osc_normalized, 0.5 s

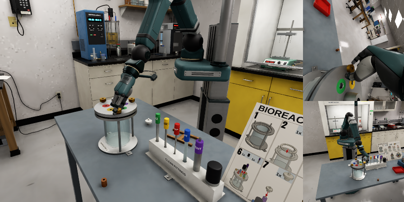R 384 479 204, 32 -3 -95, 20 98 4, 21, tips 15 21 125, 15 72 126, 7 43 74. Base. Camera 206 1105 478, 7 -93 -35, -100 -8 1

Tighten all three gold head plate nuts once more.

[-0.004, -0.003, -0.004, 0.000, 0.000, 0.000, 0.72, -0.001, 0.037, 0.000, 0.001, -0.041, 0.000, 0.000, 0.000, 0.000, 0.000, 0.000, 0.000]
